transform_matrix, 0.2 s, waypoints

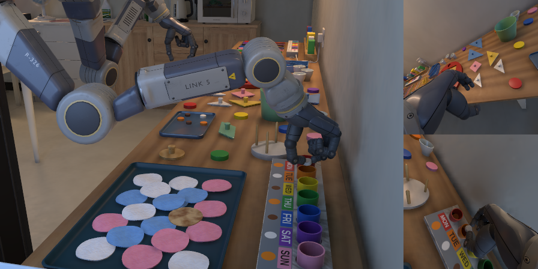R 669 -58 51, 0 0 -100, 87 50 0, 4, tips 18 32 107, 18 60 108, 6 44 69, -10 41 61, -21 40 55. L 260 553 142, 0 0 -100, -94 -34 0, 45, tips 16 -17 124, 24 -77 126, 6 -77 125, -10 -41 66, -21 -39 59. Base. Camera 621 -814 384, -19 92 -35, 98 21 -1
right matrix: -0.498 0.867 0.001 0.669 0.867 0.498 0.001 -0.058 0.000 0.002 -1.000 0.051; gripper: 0.004; thumb: 0.018 0.032 0.107; index: 0.018 0.060 0.108; middle: 0.006 0.044 0.069; ring: -0.010 0.041 0.061; little: -0.021 0.040 0.055
left matrix: 0.344 -0.939 0.003 0.260 -0.939 -0.344 0.000 0.553 0.001 -0.002 -1.000 0.142; gripper: 0.045; thumb: 0.016 -0.017 0.124; index: 0.024 -0.077 0.126; middle: 0.006 -0.077 0.125; ring: -0.010 -0.041 0.066; little: -0.021 -0.039 0.059
base: 0.000 0.000 0.000

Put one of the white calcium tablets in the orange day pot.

right matrix: -0.505 0.863 -0.004 0.669 0.863 0.505 -0.001 -0.060 0.001 -0.004 -1.000 0.038; gripper: 0.000; thumb: 0.018 0.040 0.103; index: 0.020 0.051 0.103; middle: 0.006 0.044 0.067; ring: -0.010 0.041 0.059; little: -0.021 0.040 0.054
left matrix: 0.344 -0.939 0.004 0.261 -0.939 -0.344 -0.008 0.552 0.009 0.000 -1.000 0.142; ring: -0.010 -0.041 0.065
